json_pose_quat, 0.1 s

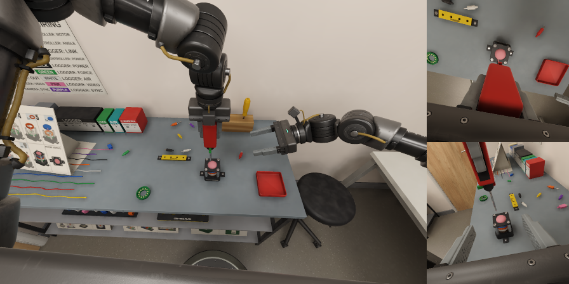R 503 -115 1084, -3 93 -38, 100 4 0, 78. L 482 42 1140, -1 0 -100, 4 -100 0, 42. Base. Camera 128 4 1519, 64 5 -76, 7 -100 0
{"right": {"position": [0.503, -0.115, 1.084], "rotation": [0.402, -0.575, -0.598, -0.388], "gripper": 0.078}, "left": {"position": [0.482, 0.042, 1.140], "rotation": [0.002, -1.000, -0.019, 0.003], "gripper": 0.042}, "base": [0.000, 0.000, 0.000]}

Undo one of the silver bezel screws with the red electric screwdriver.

{"right": {"position": [0.503, -0.114, 1.084]}, "left": {"position": [0.472, 0.058, 1.118], "rotation": [0.003, -1.000, -0.019, 0.004], "gripper": 0.032}, "base": [0.000, 0.000, 0.001]}
